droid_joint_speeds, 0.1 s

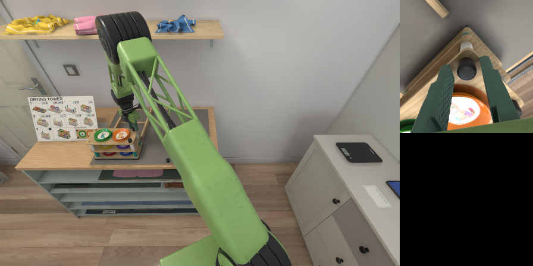R joints -14 53 91 0 36 66, 924 208 164, 0 0 -100, -79 -61 0, 34. Torso joints 815. Base. Camera 16 162 921, 66 -28 -69, -39 -92 0

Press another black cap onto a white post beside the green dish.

[0.05, -0.07, 0.00, 0.00, 0.07, -0.14, 0.67, -0.001, 0.000, 0.000, 0.00]
